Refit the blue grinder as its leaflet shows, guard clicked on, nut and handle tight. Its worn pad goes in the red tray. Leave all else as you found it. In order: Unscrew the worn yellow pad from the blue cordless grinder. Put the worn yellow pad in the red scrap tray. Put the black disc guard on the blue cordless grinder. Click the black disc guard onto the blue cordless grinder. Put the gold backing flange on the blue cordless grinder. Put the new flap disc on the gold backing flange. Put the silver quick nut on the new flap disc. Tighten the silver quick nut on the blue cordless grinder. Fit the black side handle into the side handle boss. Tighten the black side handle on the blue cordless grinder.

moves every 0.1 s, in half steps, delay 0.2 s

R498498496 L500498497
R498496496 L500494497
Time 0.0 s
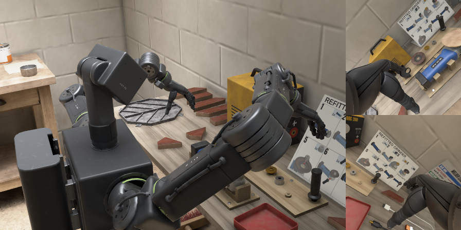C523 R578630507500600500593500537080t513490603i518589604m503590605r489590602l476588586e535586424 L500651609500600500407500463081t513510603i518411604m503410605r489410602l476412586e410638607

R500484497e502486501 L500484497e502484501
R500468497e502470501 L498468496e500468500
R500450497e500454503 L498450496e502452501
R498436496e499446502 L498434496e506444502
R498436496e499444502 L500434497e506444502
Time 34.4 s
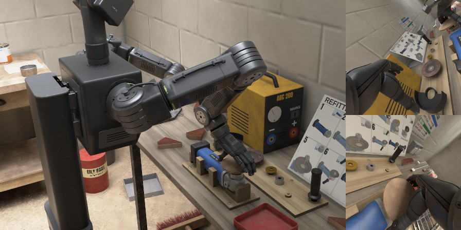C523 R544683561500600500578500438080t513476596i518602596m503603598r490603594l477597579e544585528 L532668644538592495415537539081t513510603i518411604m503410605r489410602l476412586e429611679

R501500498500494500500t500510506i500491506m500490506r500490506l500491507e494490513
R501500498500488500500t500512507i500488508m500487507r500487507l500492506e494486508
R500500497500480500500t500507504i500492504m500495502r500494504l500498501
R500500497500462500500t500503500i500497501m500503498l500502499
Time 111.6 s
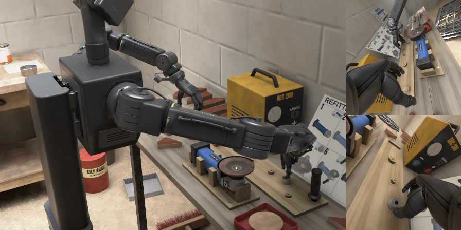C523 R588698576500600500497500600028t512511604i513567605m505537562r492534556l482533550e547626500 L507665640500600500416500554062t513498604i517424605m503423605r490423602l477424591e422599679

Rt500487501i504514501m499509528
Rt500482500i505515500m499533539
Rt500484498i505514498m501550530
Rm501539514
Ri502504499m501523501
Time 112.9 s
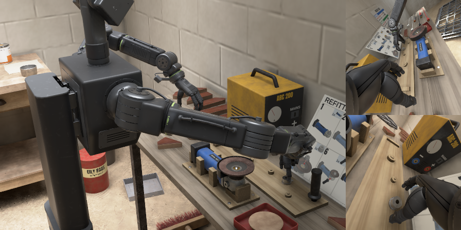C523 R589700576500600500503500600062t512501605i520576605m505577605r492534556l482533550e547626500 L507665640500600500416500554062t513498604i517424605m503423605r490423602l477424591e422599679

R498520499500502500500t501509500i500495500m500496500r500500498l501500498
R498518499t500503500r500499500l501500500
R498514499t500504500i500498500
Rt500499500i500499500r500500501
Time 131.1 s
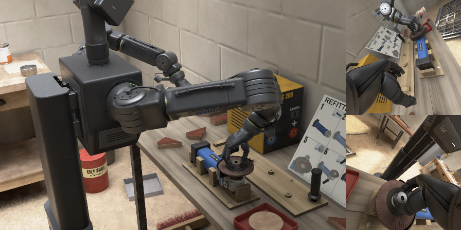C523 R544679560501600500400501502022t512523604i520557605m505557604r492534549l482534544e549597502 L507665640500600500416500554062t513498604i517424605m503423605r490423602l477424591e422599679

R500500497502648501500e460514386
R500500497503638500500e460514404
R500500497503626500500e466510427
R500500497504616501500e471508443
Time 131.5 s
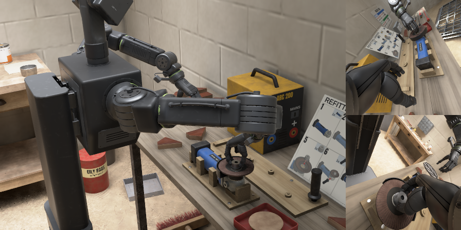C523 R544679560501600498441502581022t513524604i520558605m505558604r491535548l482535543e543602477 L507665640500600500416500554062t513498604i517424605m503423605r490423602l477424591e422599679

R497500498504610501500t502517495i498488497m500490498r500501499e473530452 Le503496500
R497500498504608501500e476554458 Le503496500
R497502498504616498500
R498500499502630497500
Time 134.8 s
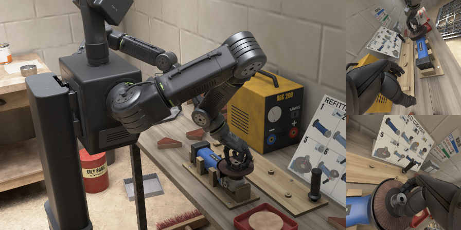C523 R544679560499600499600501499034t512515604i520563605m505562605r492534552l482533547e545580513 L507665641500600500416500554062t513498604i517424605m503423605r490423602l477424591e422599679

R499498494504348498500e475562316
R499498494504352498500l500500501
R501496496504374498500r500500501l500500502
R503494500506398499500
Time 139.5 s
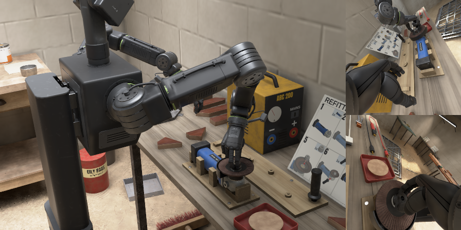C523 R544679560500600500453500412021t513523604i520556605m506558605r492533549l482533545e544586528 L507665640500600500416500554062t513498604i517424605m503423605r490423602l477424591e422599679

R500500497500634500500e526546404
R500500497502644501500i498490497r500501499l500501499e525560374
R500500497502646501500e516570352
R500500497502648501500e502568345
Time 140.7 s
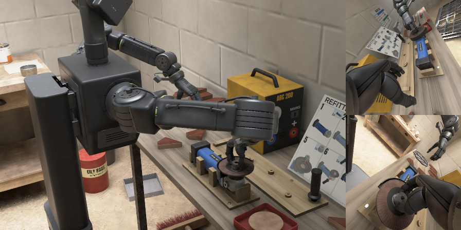C523 R544679560501600498455502589021t513523604i520556605m505558605r491536547l482535543e543602478 L507665640500600500416500554062t513498604i517424605m503423605r490423602l477424591e422598679

R497502498503604500500
R497502498503610500500
R498502496502622497500
R500500497502636497500
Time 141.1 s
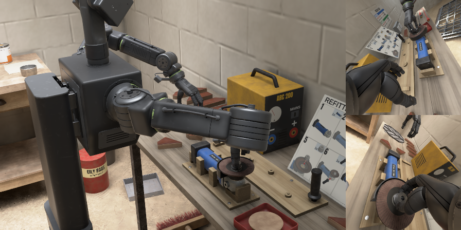C523 R544679560499600498520502598021t513524604i520556605m505558605r491536547l482535543e538606469 L508665641500600500416500554062t513498604i517424605m503423605r490423602l477424591e422599679

R501500498503644495500
R500500500503642495500e547524597
R496500502502622497500e559456635
R496500502500602497500e555390666
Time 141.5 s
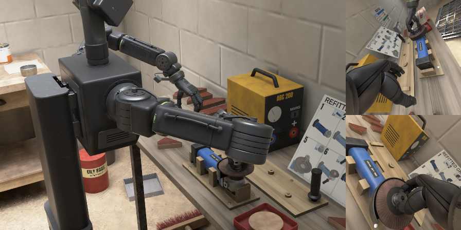C523 R544679560498600499582502557021t514524604i520556605m505558605r491536547l482535543e541614475 L507665640500600500416500554062t513498604i517424605m503423605r490423602l477424591e422599679

R498500499498588496500e538356676
R501500496495596497500e513354690
R502500494495614497500e489376693
R501498496495622497500e473404677
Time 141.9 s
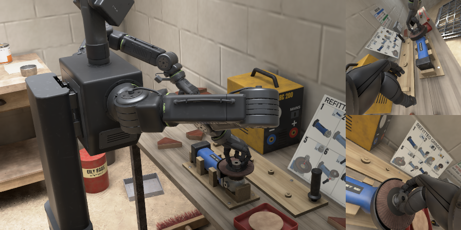C523 R543679560498600502600502506020t512524604i520556605m505558604r491536547l482535543e548596500 L508665640500600500416500554062t513498604i517424605m503423605r490423602l477424591e422598679

R501498496495616497500e465432647
R498498496497588498500e468456605
R498498496497554498500
hold
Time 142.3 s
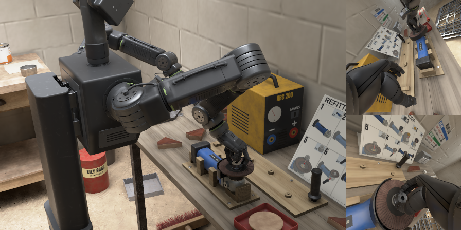C523 R544679560500600501585501447020t513524604i520556605m505558605r491536547l482535543e544583524 L507665641500600500416500554062t513498604i517424605m503423605r490423602l477424591e422598679

hold
hold
hold
R498500496500498500500t501513497i499492498m500493498e495494507
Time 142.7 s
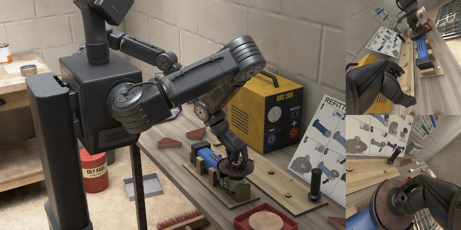C523 R544679560500600500578500437020t513524604i520556605m505558605r491536547l482535543e543581527 L508665641500600500416500554062t513498604i517424605m503423605r490423602l477424591e422598679

R498500496500496500500t500504499i500498499m500498499e493490510
R498498496500494500500t500499500i500501500m500501500e493490510
R498498496500490500500t500499500i500501500m500501500
R498498496498478499500t500498500i499501500m500501500
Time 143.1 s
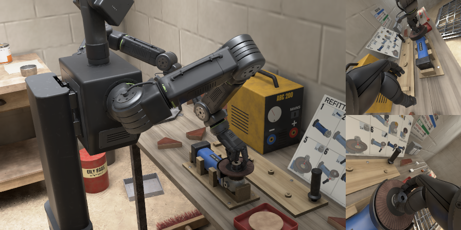C523 R544679560500600501579500438023t514523604i521557605m505559605r491536547l482535543e542580528 L507665640500600500416500554062t513498604i517424605m503423605r490423602l477424591e422599679

R500500497498460499500t500498500i499502500m500502500
R500500497500424500500t499494500i499506500m500505500r500500501l500500501
R501500496500390500500m500504500r500499503l500499503e510490436
R499498494500364500500i500503500m500501500r500498504e524516380
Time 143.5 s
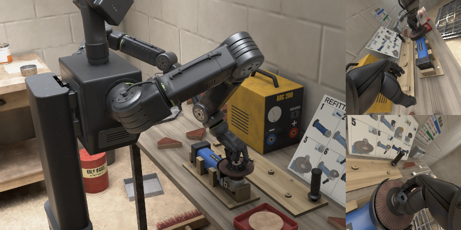C523 R544679560500600500589500455029t513519604i520561606m505562605r491536547l482535543e542579527 L507665641500600500416500554062t513498604i517424605m503423605r490423602l477424591e422598679

R496500495500352500500r500500504l501499504e528544329
R496500495502348501500r500500502l500500503e515562295
R497498493503348500500r500500502e493566287
R499496494503348500500i500499500r500500502l500500501e475558313
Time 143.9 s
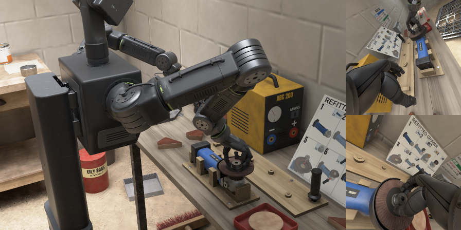C523 R544679560498600499596502530035t513516604i520564606m505563605r491535552l482534547e546582505 L507665640500600500416500554062t513498604i517424605m503423605r490423602l477424591e422598679

R499496494504352498500l501500501
R502496497504374498500r500500502
R503496500507398497500l500500501
R504496501506418499500e491510474
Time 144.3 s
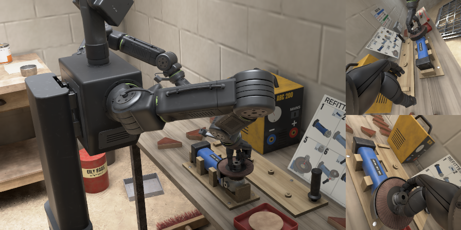C523 R543680559499600497545503589034t513516604i520563606m505563605r491535554l482534549e542589480 L507665640500600500416500554062t513498604i517424605m503423605r490423602l477424591e422599679

R502496501504428501500
R504496501503434500500r500499501e502512497
R503496502504432498500e502542487
R500498503503428500500e502574477
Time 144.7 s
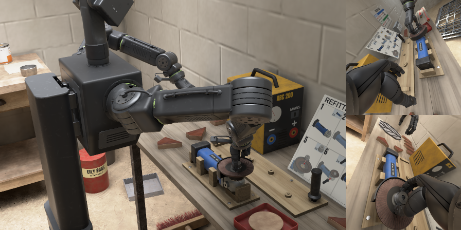C523 R544679559500600498503502600034t513516604i520563606m505563605r491534555l481534549e541590477 L508665640500600500416500554062t513498604i517424605m503423605r490423602l477424591e422599679

R497498500503422502500
R496496499503412502500
R498496499503392502500
R497498500503370502500e533542572
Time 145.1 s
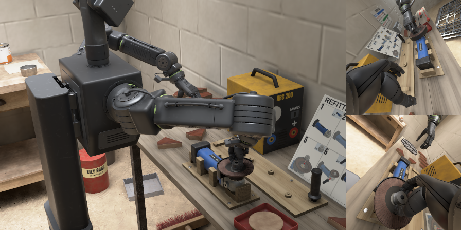C523 R545679559501600498463502593034t513516604i520563606m505563605r491533556l481534549e542601475 L508665640500600500416500554062t513498604i517424605m503423605r490423602l477424591e422599679

R496498502503354502500e537526597
R497498505500348503500e536506619
R495498504500346503500e532486635 Le503496500
R498498503500346500500e523462648
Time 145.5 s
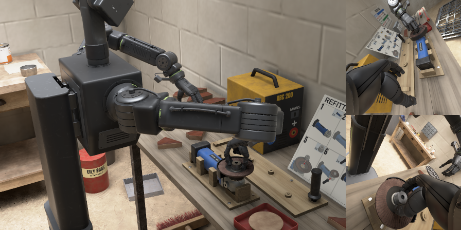C523 R544679560501600500410500543034t513516604i520563606m505563605r491533556l481534549e547606487 L508665640500600500416500554062t513498604i517424605m503423605r490423602l477424591e422599679

R497498500500346500500e507428661 Le500506503
R500496500498346499500e489404668
R501496498497346498500e474404662
R502494497498354496500e466418635
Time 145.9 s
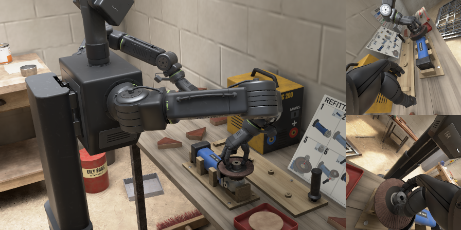C523 R544680561499600502408500461034t513516604i520563606m505563605r491533556l481534549e549598511 L508665640500600500416500554062t513498604i517424605m503423605r490423602l477424591e422599679

R503496495498370496500e467440599
R503498495498396496500
R502498494497434498500
hold
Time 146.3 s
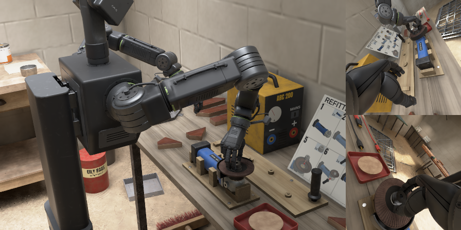C523 R544679561499600501458501409034t513516604i520563606m505563605r491533556l481534549e544587528 L507665641500600500416500554062t513498604i517424605m503423605r490423602l477424591e422599679

hold
hold
hold
R502500494t500501500i500497500m500499500l501499501
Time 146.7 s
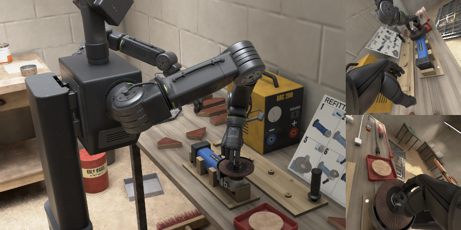C523 R544679560500600500472500404034t513516604i520563606m505563605r491533556l481534549e543585530 L507665640500600500416500554062t513498604i517424605m503423605r490423602l477424591e422599679

Rt500507500i500494500m500493500
R502500494501502498500t500510500i500494500m500495500
R501498496501506498500t500504500i500494500m501495500
R501498496501514498500t500499500i500498500m500499500
R501498496500524500500t501508498i499495498m500496498r500501499l500500499
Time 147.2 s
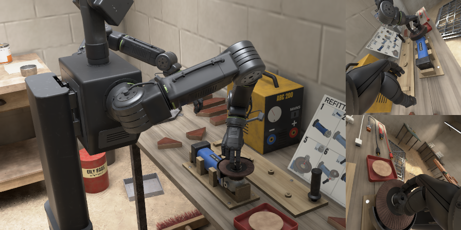C523 R544679560500600500472500404025t513521604i520558606m505558605r491533556l482533550e543585530 L507665640500600500416500554062t513498604i517424605m503423605r490423602l477424591e422599679

R501500498500542500500t502517495i499492497m500492497r500500497l500500498e505510489
R501500498500564500500t503521493i499490497m500491496l501500498
R500500497500594500500l501500498e514518463
R501500496502620501500i498489497m499490497r500500498l501500498e522532430
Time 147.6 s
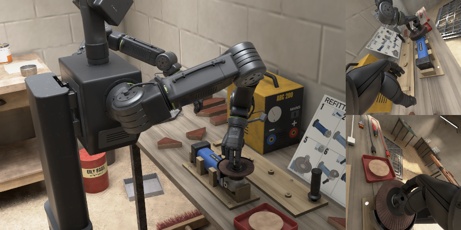C523 R544679560500600500457500410022t511522604i520556605m505557605r491534554l482533549e544587528 L507665640500600500416500554062t513498604i517424605m503423605r490423602l477424591e422599679

R501500496502636501500t504519494r500500498e525544398
R501500496503644500500r500500498l500500498e523558370
R501500496500648500500e513564353
R501500496500650500500r500500498l500500498e500570344
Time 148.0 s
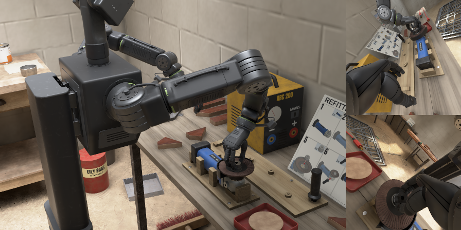C523 R544679560500600500412500453021t512522604i520557605m504557605r492533552l483533547e548592514 L507665641500600500416500554062t513498604i517424605m503423605r490423602l477424591e422599679

R501500496502650501500e485572340
R502500494502650501500
R502500494503650500500r500501498l500501499
R501500496503648500500e458506385
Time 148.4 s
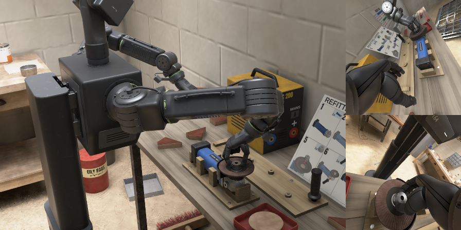C523 R544679560501600499405501532021t513522604i520557605m504556605r492533550l482533545e547602490 L507665640500600500416500554062t513498604i517424605m503423605r490423602l477424591e422599679

R501500496503636500500e461502406
R501500496504624501500
R499500494504612501500e472498446
R498500496504606501500e476526451
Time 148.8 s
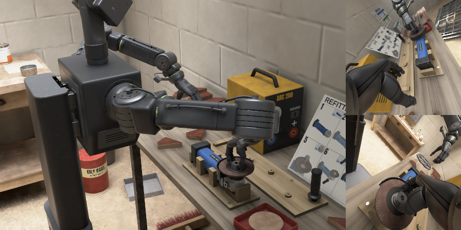C523 R544679560501600498456502590021t513523604i520557605m504557605r492534548l482534544e541602474 L507665641500600500416500554062t513498604i517424605m503423605r490423602l477424591e422599679

R497500498504606501500i498486496r500501499l500501499
R497502498503612500500
R497500498504626498500
R498500499504638498500e515550530
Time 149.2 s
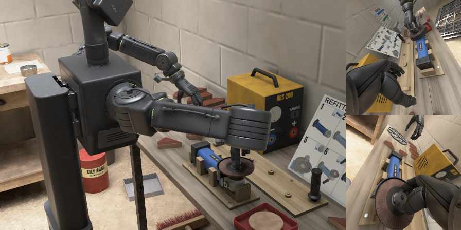C523 R544679559500600498514502599021t513524604i521558605m504557605r492535547l482534543e538607468 L508665641500600500416500554062t513498604i517424605m503423605r490423602l477424591e422599679

R500500500505648496500m501491497r499501500
R500500500504640498500e547524594
R498500503504618498500e557458631
R498500503501598498500e554392660
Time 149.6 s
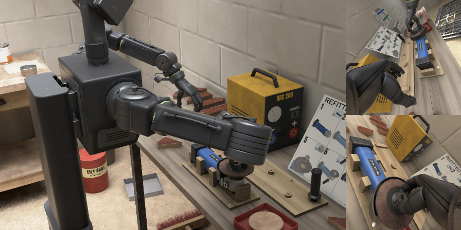C523 R544679559499600499577502564021t514523604i521557605m505557604r491535547l482535543e541614475 L507665640500600500416500554062t513498604i517424605m503423605r490423602l477424591e422599679

R500500500500584497500e537358673
R502498497497592498500e514356686
R502498497495612497500e493376688
R502498497495622497500e477404675
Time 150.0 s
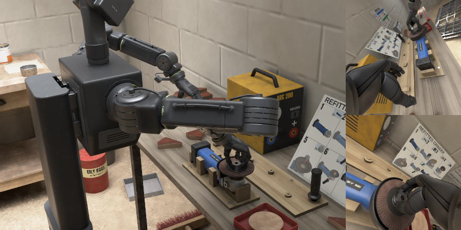C523 R544680560498600502598501519021t511523604i521556605m505557604r491536547l482535543e548602492 L508665640500600500416500554062t513498604i517424605m503423605r490423602l477424591e422599679

R502498497497618498500e467428648
R501498498498592496500e470450606
R500498497500558497500t505520494m500492498
R500498497
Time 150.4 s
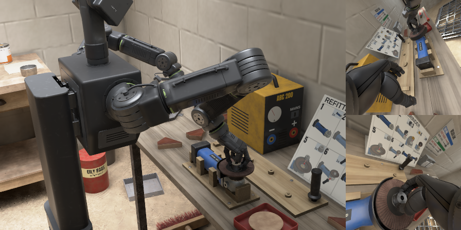C523 R544680560499600500591501460021t512522604i521556605m505556604r491536547l482535543e546585519 L507665641500600500416500554062t513498604i517424605m503423605r490423602l477424591e422599679

hold
hold
hold
Rt504516496i498492498m500494498e495490507
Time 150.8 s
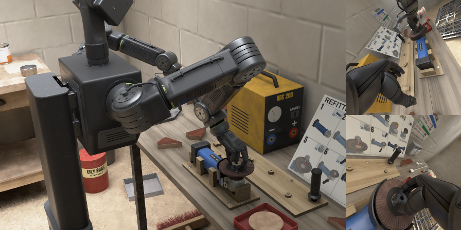C523 R544679560500600500578500438021t512522604i521556605m505556605r491536547l482535543e543582526 L507665640500600500416500554062t513498604i517424605m503423605r490423602l477424591e422599679

R501500498500498500500t501505499i499497499m500498499
R501500498500496500500t500499500i500501500m500501500e493488510
R501500498500492500500t500499500i500501500m500501500
R500500497500480500500t500499500i500502500m500502500
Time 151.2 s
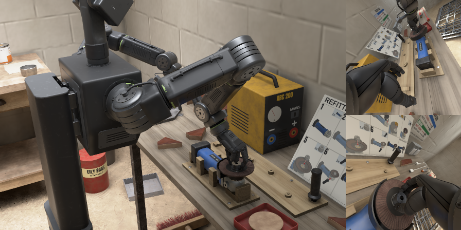C523 R544679560500600500579500438023t512521604i521556605m505556605r491536547l482535543e542581527 L507665640500600500416500554062t513498604i517424605m503423605r490423602l477424591e422599679

R500500497500462500500t500498500i500502500m500502500
R498500496500424500500t501496500i500505500m500506500r500500501l500500501
R499498494500390500500i500505500m500505500r501498503e510492434
R496498495500364500500i499503500m500503500r500499505l501498504e524516380
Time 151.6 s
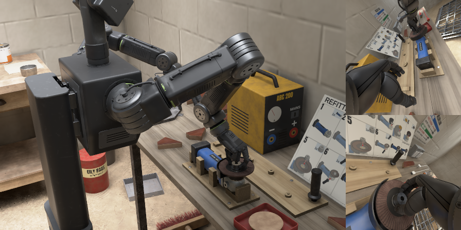C523 R544680560500600500586500450028t512518604i521559605m505559605r491536547l482535543e542579526 L507665641500600500416500554062t513498604i517424605m503423605r490423602l477424591e422599679

R496498495500352500500r500499503l500499503e527546326
R496500495502348501500r500500502l501499504e513566297
R499500494503348500500r500500502l500499503e492566292
R499498494503348500500l501499503e474558315
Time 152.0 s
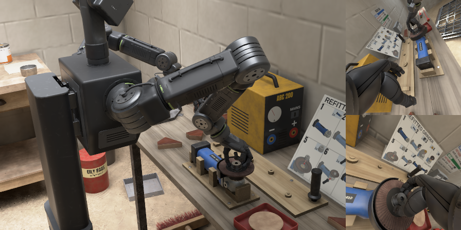C523 R544680560499600499598501520035t513515604i520563605m505563605r491534552l482533546e546583504 L507665641500600500416500554062t513498604i517424605m503423605r490423602l477424591e422599679

R500498493504352498500r500500502e466544357
R501496496504374498500r500500502e472528404
R501496498506400499500e482516446
R502496501506420499500e492506477
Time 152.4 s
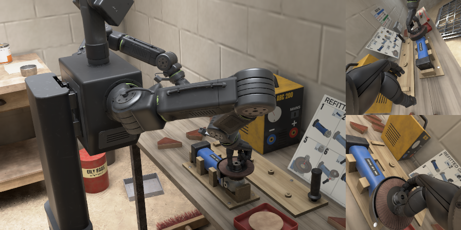C523 R544680559499600497560503580035t513515604i520563605m505563605r492534554l482532549e543589483 L508665640500600500416500554062t513498604i517424605m503423605r490423602l477424591e422599679

R502496501504428501500t499499500e498500496
R504496501504432501500e502508501
R503496502504430501500e502538490
R500496503504428501500e503568482
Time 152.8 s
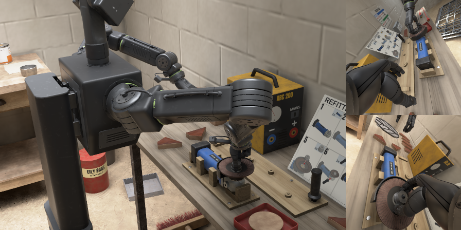C523 R544680559500600498508502600034t513516604i520563605m505563605r492534555l482532550e541591477 L508665640500600500416500554062t513498604i517424605m503423605r490423602l477424591e422599679

R497496500504424501500
R498496499503414502500
R498498499502392501500
R497498500502370501500
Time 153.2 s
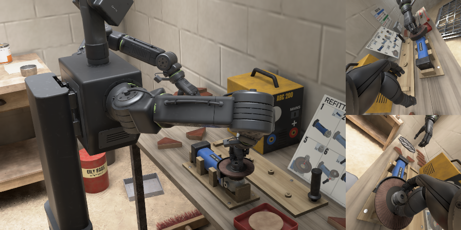C523 R545680559501600499469501595035t513516604i520563605m505563605r492534555l482532550e541601475 L508665640500600500416500554062t513498604i517424605m503423605r490423602l477424591e422599679

R496498502502354501500e537530600
R498498503502348501500e536510619
R498498503500346503500e533486638
R498498503499346502500e523462648
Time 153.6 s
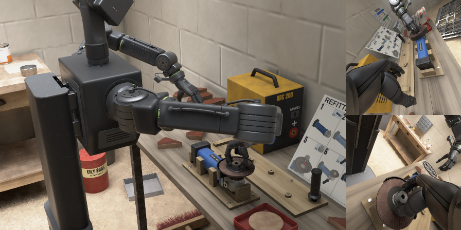C523 R545680559501600499415501553035t513516604i520563605m505563605r492534555l482532550e546606487 L508665640500600500416500554062t513498604i517424605m503423605r490423602l477424591e422599679

R496498502500346500500e509430661
R500498500498346499500e490406667
R501496498497346498500e475404661
R503496495498354496500e466416635
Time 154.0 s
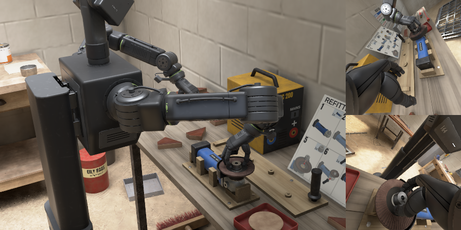C523 R544680560500600502404500471035t512515604i520563605m505563605r492534555l482532550e549598511 L508665640500600500416500554062t513498604i517424605m503423605r490423602l477424591e422599679

R503496495498370496500
R502496494497396498500e475462563
R502498494497434498500
hold
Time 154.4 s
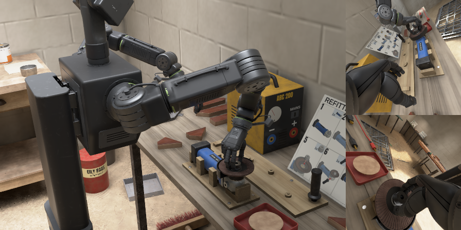C523 R544680561499600501452501412035t512515604i520563605m505563605r492534555l482532550e545587528 L507665641500600500416500554062t513498604i517424605m503423605r490423602l477424591e422599679

hold
hold
R500498497
Rt500501500i500498500m500499500
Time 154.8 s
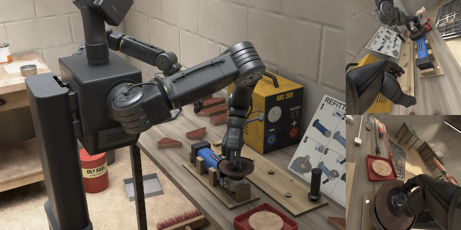C523 R544680560500600500472500404035t512515604i520563605m505563605r492534555l482532550e544586530 L507665640500600500416500554062t513498604i517424605m503423605r490423602l477424591e422599679

Rt500507500i500495500m500493500
Rt500510500i500495500m500490500
R501498498501502498500t500504500i500495500m500495500
R501498498501504498500t500499500i500495500m500501500
R501500498500512500500t500503500i500499500m500497499
